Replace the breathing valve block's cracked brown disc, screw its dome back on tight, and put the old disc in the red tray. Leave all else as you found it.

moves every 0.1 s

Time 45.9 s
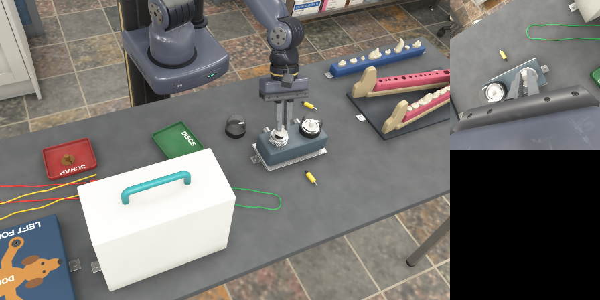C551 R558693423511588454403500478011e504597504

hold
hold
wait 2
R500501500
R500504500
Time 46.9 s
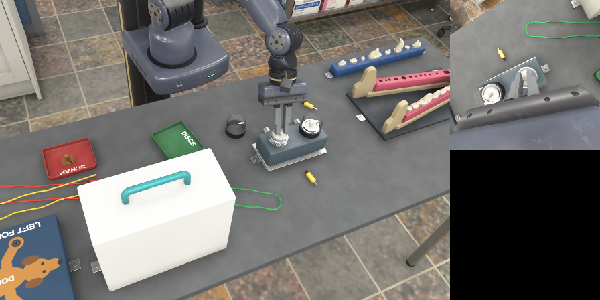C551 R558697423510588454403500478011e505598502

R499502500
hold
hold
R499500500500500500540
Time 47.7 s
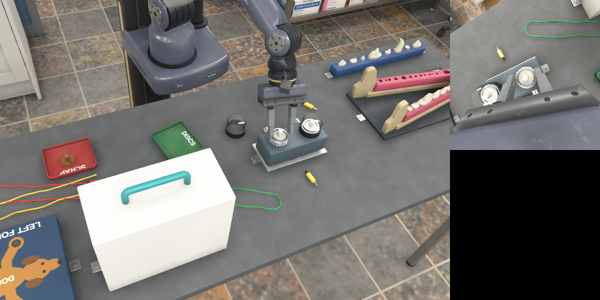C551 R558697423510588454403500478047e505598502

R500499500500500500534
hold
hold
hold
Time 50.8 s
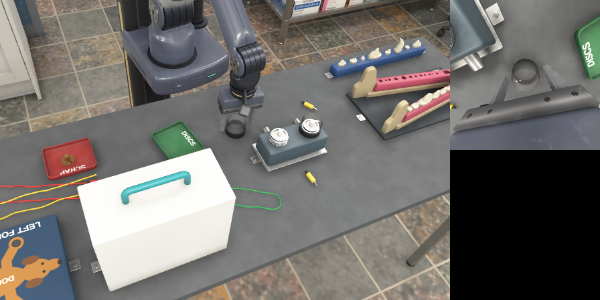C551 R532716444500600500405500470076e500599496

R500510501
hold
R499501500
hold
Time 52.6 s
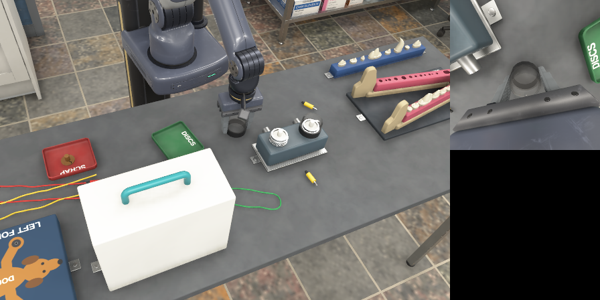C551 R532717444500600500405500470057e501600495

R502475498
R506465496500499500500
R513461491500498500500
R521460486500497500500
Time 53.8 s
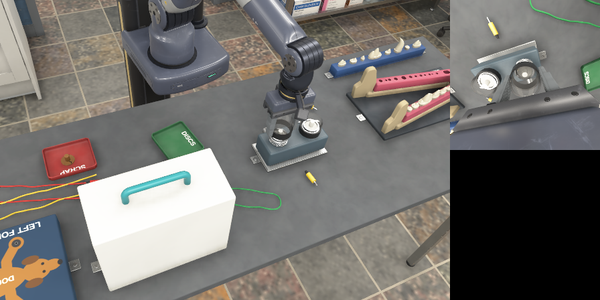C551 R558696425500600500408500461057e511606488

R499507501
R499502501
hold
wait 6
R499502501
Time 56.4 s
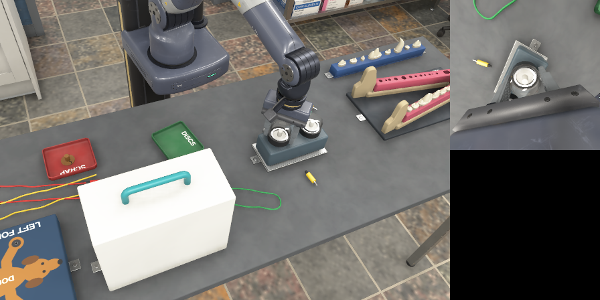C551 R558702425500600500412500547057e512608486

R499500500499556500500
R499500500499556500500
R499500500499557500500
R499500500499557500500
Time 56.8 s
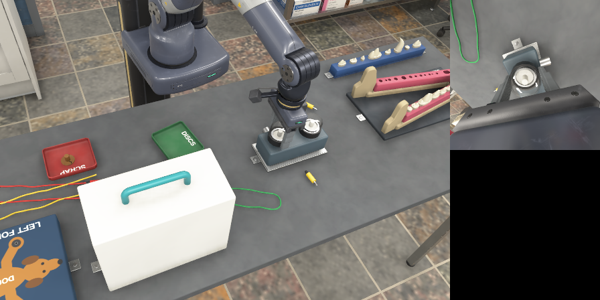C551 R558702425500600501476499597057e512608486

R499500500498557500500
R499500500498557500500
R499500500498557500500
R499499500498557500500
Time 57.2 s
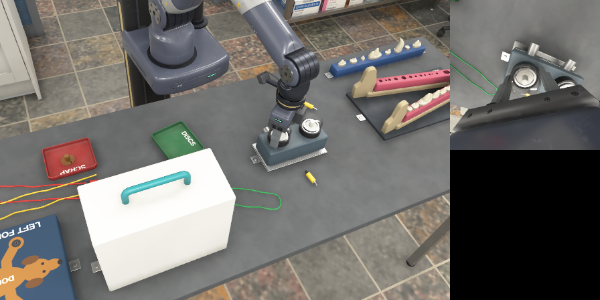C551 R558702425501600501556499583057e512608486

R499499500499557501500
R499499500499557501500
R499499500499556501500
R499499500499556501500
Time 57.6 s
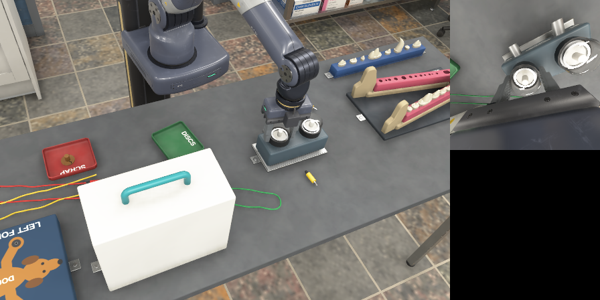C551 R558702425501600501599499513057e512608486

R499499500499556501500
R499499500499557501500
R499499500499557501500
R499499500499556501500
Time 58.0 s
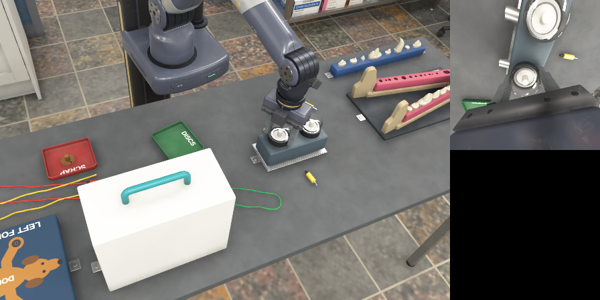C551 R558702425501600500576499435057e512608486

R499499500500553501500
R499499500500534500500
hold
R499499500500502500500
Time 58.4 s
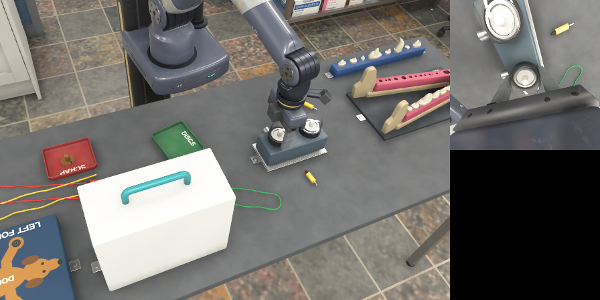C551 R558702425500600500536500407057e512608486

hold
hold
R498499500500498500510
R498499500500496500500
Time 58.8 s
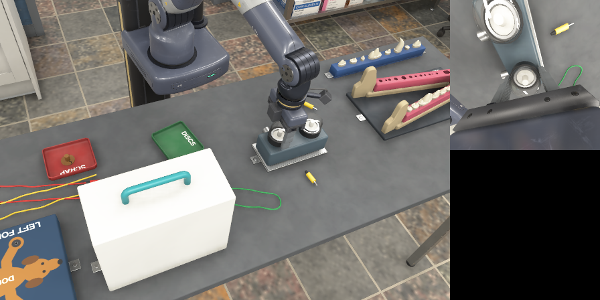C551 R558702425500600500536500407061e512608486

R499499501500490500500
R499499501500481500500
R499499501500466500500
R499500501501452500500
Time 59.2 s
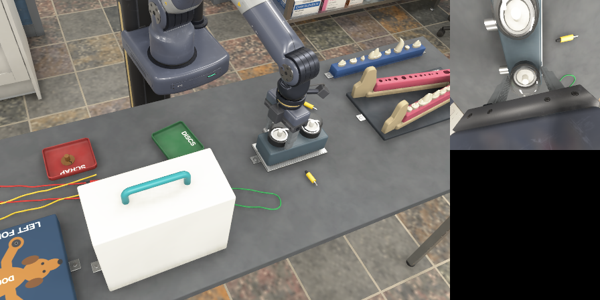C551 R558702425500600500562500422067e512608487

R499500501501445500500
R499499500501444500500
R499499500500444500500
R499499500500445500500
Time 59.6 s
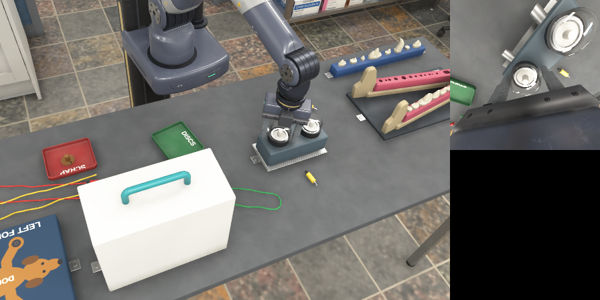C551 R558702425500600500600500493067e512608486

R499499501501445500500
R499499501501444500500
R499500500500444500500
R499500500500444500500
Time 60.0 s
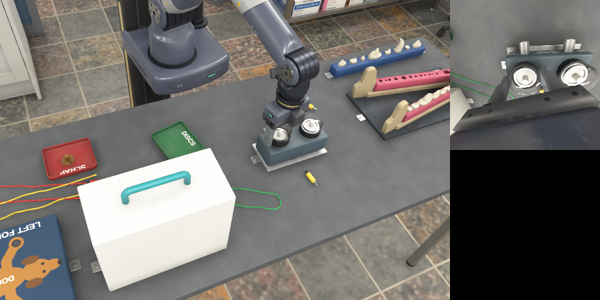C551 R557702425500600500573500568067e512608486

R499499501501444500500
R499499501501444500500
R499499500500444500500
R500499500500444500500
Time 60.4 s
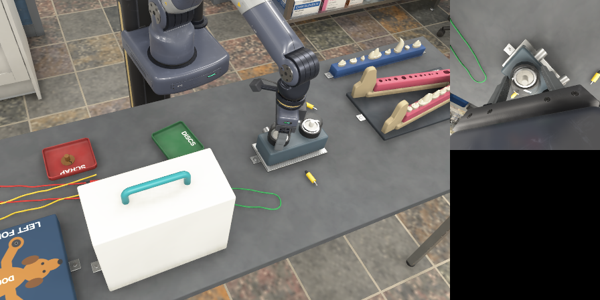C551 R557702425500600500499500600067e512608486

R500499501501443500500
R499500501501445500500
R499500500500444500500
R499499500500444500500
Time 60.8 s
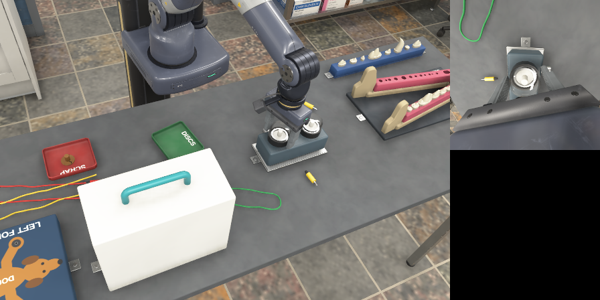C551 R558702425500600500425500566067e512608486

R499499501501445500500
R499499501501445500500
R499499500500444500500
R499499500500448499500
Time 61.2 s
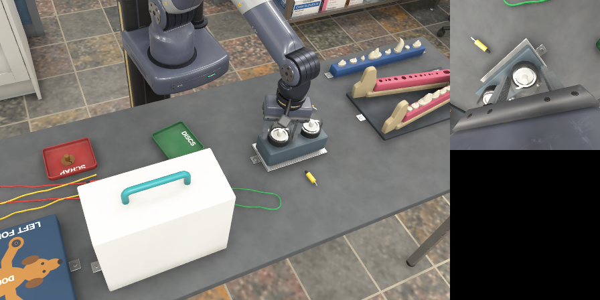C551 R558702425500600500401500489067e512608486

R499499501500467500500
R499499501500488500500
hold
R499500500
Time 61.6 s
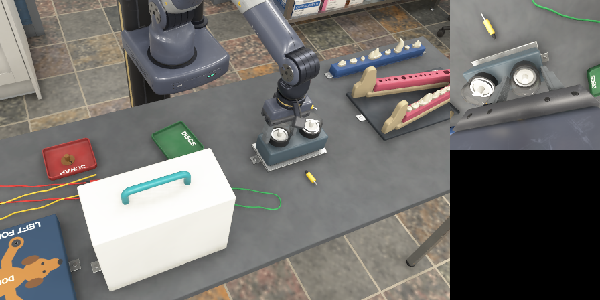C551 R558702425500600500408500460067e512608487

hold
hold
R499499500500501500460
R499499500500504500460
R499499501500510500460
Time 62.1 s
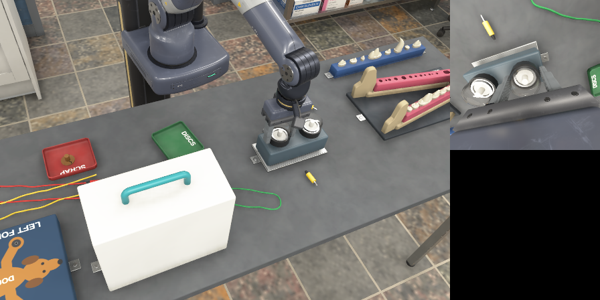C551 R558702425500600500407500463058e512608486

R499499501500519500460
R499499501500535500490
R499499501499548500490
R499499501499555500490
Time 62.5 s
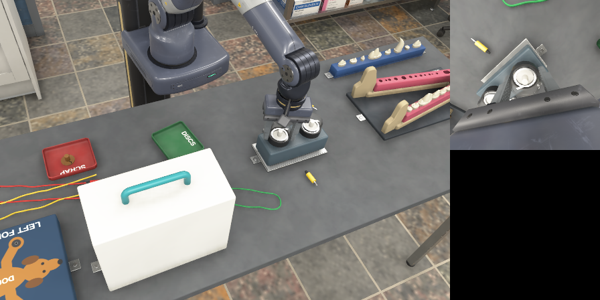C551 R558702425500600500401500510057e512608486

R499499501499556500500
R499499501499556500500
R499499501499555500500
R499499501499557500500
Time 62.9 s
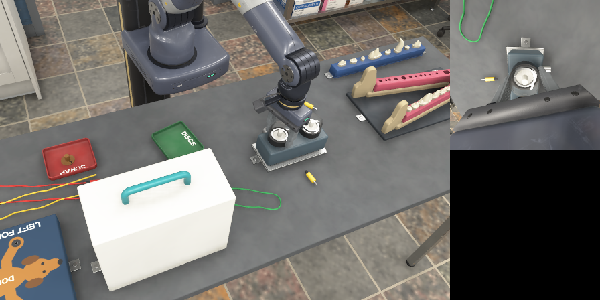C551 R558702425500600500441500580057e512608486

R499499501499557500500
R499499501499556500500
R499499500498556500500
R499499500498556500500
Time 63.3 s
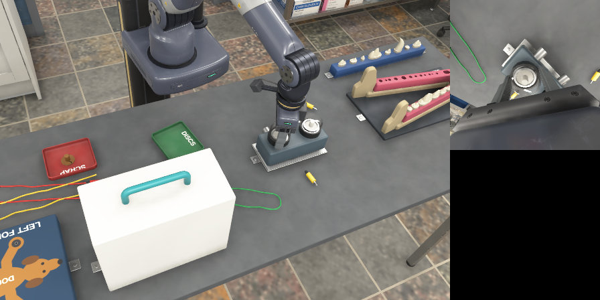C551 R558702425500600501521499598057e512608486

R499499500498556500500
R499498501498557501500
R499498501498557501500
R499498501498556501500
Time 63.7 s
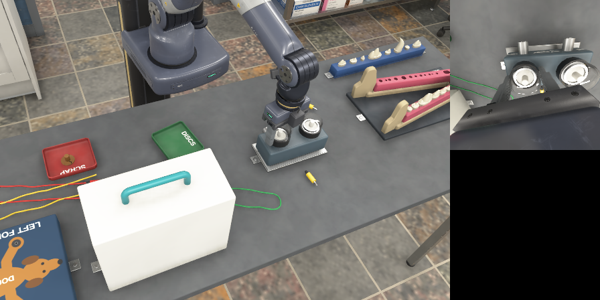C551 R558702425501600501587499550057e512608486

R499498501499556501500
R498498501499557501500
R498498501499556501500
R499498501500556501500
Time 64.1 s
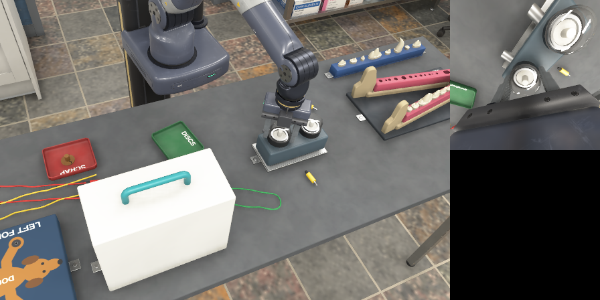C551 R558702425501600500595499468057e512608487

R499498501500555501500
R499498501500556501500
R499498501500553501500
R499498501500532501500
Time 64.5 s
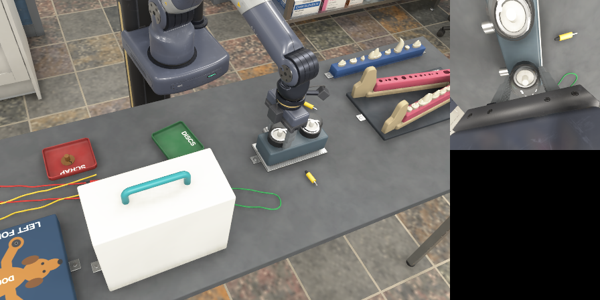C551 R558702425501600500543499410057e512608487

R499498501500512501500
hold
hold
R499498501500498500510
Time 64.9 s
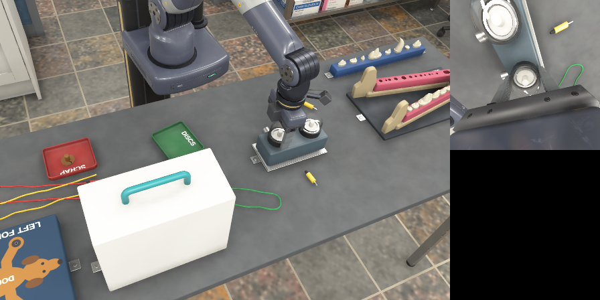C551 R558703425500600500533500406057e512608486

R499499501500496500500
R498499501501490500500
R498500500501481500500
R499500500500466500500
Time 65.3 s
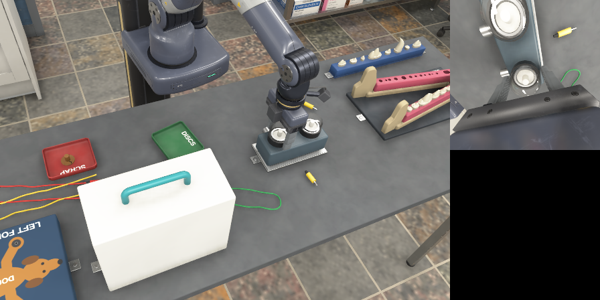C551 R558702425500600500548500412067e512608486

R499500501500452500500
R499500501500445500500
R499499500501444500500
R499499500501443500500
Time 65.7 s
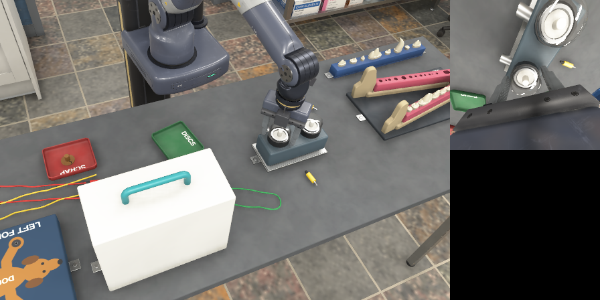C551 R558702425500600500596500470067e512608486

R499500500500445500500
R499500501500444500500
R499499501501444500500
R499499500501443500500
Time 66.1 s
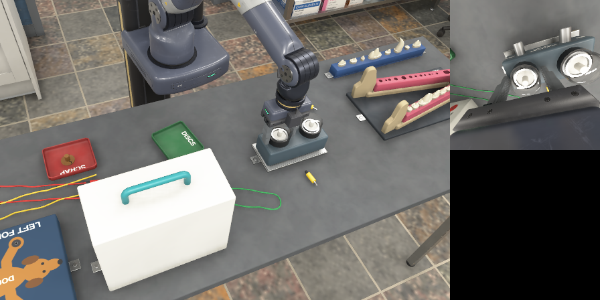C551 R558703425500600500587500550067e512608486

R499499500500443500500
R499499501500444500500
R499499501500444500500
R499499500501444500500
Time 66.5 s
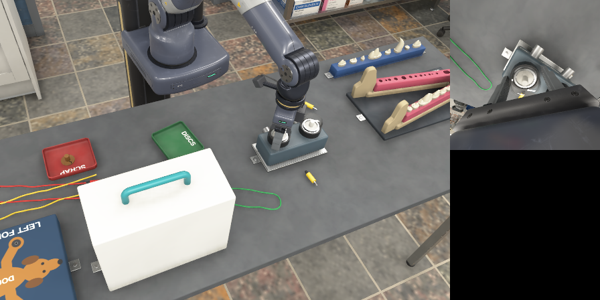C551 R557703425500600500520500598067e512608486

R499499500501444500500
R500500500500445500500
R500500501500445500500
R499499501500444500500
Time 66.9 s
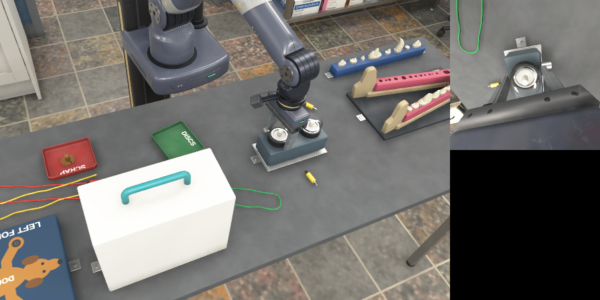C551 R558703425500600500440500580067e512608486

R499499501501444500500
R499499500501444500500
R499499500500444500500
R499499500500445500500
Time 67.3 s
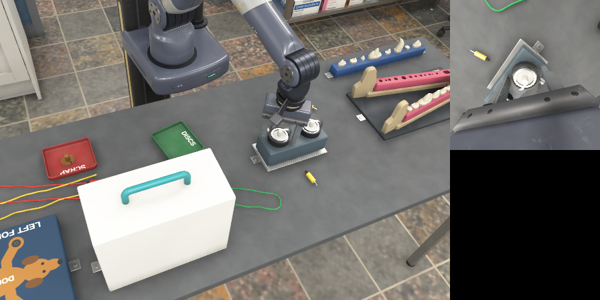C551 R558703425500600500401500510067e512608486

R499499501500447500500
R499500501501467500500
R499499501500488500500
R499499500
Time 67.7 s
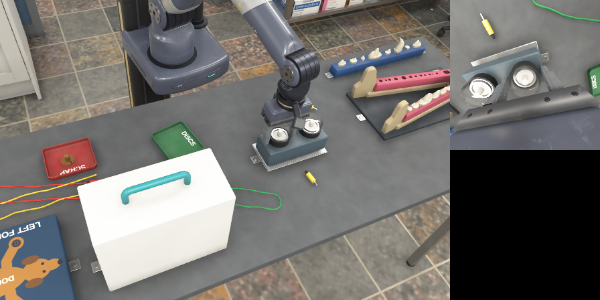C551 R558703425500600500408500460067e512608486

hold
R499499500500501500460
R499499500500502500460
R499500500500504500460
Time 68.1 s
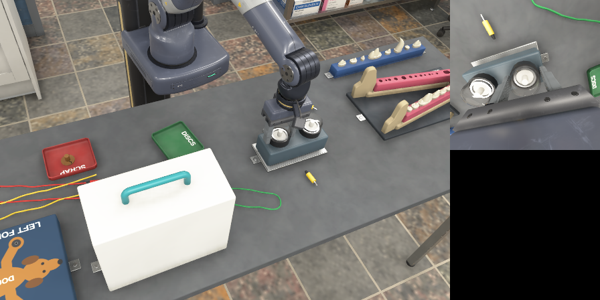C551 R558702425500600500408500461058e512608486

R499500501500510499460
R499500501500519499490
R499500501500534500490
R499500501500549500490
